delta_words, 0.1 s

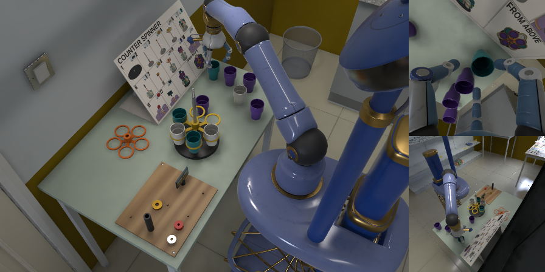R 13 1050 1189, 0 100 0, 37 0 93, 70, tips 0 -43 146, 37 21 146, -38 21 146. Base. Camera 1156, -2 79 61, 100 2 0

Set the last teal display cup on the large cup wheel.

R left 2 down 2 away 9 cw 1 open 1t500500500i500500500m500500500 B500500500
